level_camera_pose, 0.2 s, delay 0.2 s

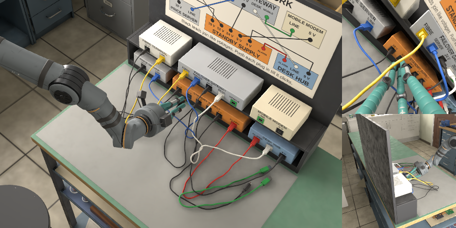R 74 1201 960, 60 35 72, 22 -94 27, 14. Base. Camera 1257, 3 80 60, 100 -4 0
R519800490560535572522406527014 B500500500

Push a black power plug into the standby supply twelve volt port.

R521800493559536572523407528000
